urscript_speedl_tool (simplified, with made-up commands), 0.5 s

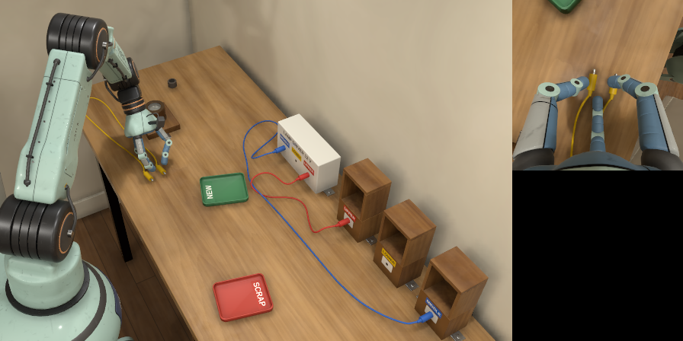R -279 1128 1163, 28 86 -43, -91 10 -40, 32, tips 0 -23 147, 22 13 146, -20 12 147. Base. Camera 1155, 0 71 71, 100 1 0

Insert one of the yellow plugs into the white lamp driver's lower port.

speedl(in_tool([-0.016, 0.003, 0.027, 0.00, 0.00, 0.00]), a=5)
rq_move(223)
set_thumb([0.000, 0.003, 0.000])
set_index([-0.013, -0.007, 0.000])
set_middle([0.014, -0.009, 0.000])
set_base([0.000, 0.000, 0.000])
